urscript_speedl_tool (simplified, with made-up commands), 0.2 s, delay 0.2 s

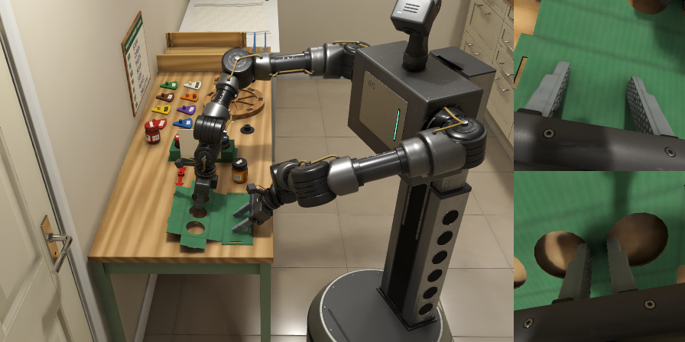R -200 1108 1351, -20 98 1, 2 -1 100, 18. L -75 1124 1272, -76 65 0, 0 0 100, 60. Base. Camera 1141, -1 59 81, 100 1 0

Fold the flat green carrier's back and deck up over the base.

right: speedl(in_tool([-0.041, 0.002, -0.095, -0.02, 0.70, 0.01]), a=5)
right: rq_move(255)
left: speedl(in_tool([0.000, 0.000, 0.000, 0.00, 0.00, 0.00]), a=5)
left: rq_move(115)
set_base([0.000, 0.000, 0.00])
